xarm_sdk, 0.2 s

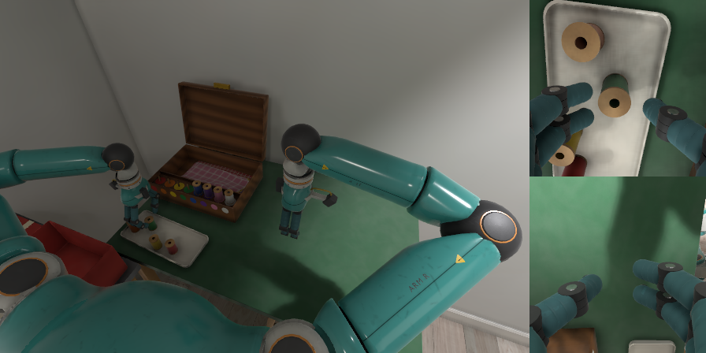R 394 -180 963, 0 0 -100, -99 14 0, 24, tips 0 -21 146, 12 20 146, -12 20 147. L 415 277 839, 0 1 -100, 99 -14 0, 40, tips 0 29 146, 12 -28 147, -12 -27 146. Base. Camera 1 -219 1479, 71 20 -68, 24 -97 -3
right.set_servo_cartesian([394.3, -179.8, 962.7, -180.0, 0.0, -98.2])
right.set_gripper_position(164)
right.move_thumb(0.0, -21.4, 145.6)
right.move_index(11.5, 20.1, 146.5)
right.move_middle(-11.5, 19.9, 146.5)
left.set_servo_cartesian([415.0, 277.0, 838.6, -179.9, -0.3, 81.9])
left.set_gripper_position(267)
left.move_thumb(0.0, 29.2, 145.8)
left.move_index(11.5, -27.9, 146.7)
left.move_middle(-11.5, -27.0, 146.2)
base.move(0.0, 0.0, 0.0)

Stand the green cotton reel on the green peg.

right.set_servo_cartesian([394.3, -179.9, 962.4, -180.0, -0.1, -98.2])
right.set_gripper_position(161)
right.move_thumb(0.0, -21.2, 145.5)
right.move_index(11.5, 20.1, 146.7)
right.move_middle(-11.5, 20.0, 146.7)
left.set_servo_cartesian([415.0, 276.9, 826.4, -180.0, -0.3, 81.9])
left.move_thumb(0.0, 28.8, 145.8)
left.move_index(11.5, -27.5, 146.6)
left.move_middle(-11.5, -27.1, 146.2)
base.move(0.1, 0.0, 0.0)
